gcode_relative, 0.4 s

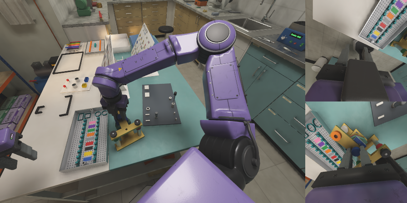R 446 -138 141, 0 0 -100, -72 -69 0, 26. L 454 187 201, 0 0 -100, -16 -99 0, 42. Base. Head -40 49. Camera 110 -50 600, 51 -42 -75, -64 -77 0

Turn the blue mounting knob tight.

T1 G91 G1 X0.3 Y-0.2 Z-0.9 A0.0 B0.0 C-9.6 S16.4
